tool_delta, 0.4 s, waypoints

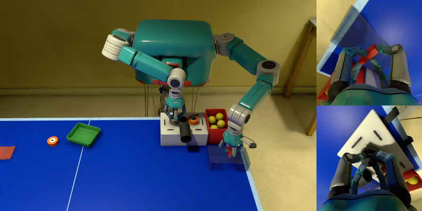R 77 886 949, 0 100 0, 100 0 2, 25, tips 0 -19 123, 19 0 123, 0 19 123, -20 0 123. L 309 933 777, -1 100 -1, -1 -1 -100, 49, tips 0 29 122, 14 0 117, 0 -33 122, -9 0 114. Base. Camera 1773, 0 65 76, 100 0 0

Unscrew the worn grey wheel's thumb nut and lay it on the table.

R500500500500500477480t500523486i468500477m500468478r532500478 L500500500499500501485t499469483i479493486m493551460r528499462 B501500500
